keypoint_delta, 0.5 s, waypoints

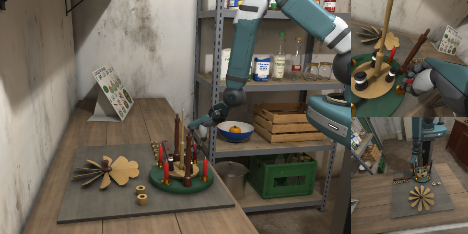R 77 434 1035, -11 98 -18, -76 3 64, 3, tips 17 37 124, 24 53 125, 6 57 125. Camera 521, 1 29 96, 100 -2 0

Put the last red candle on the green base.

R501509497496500508502499501t499518493i498492497m500491496
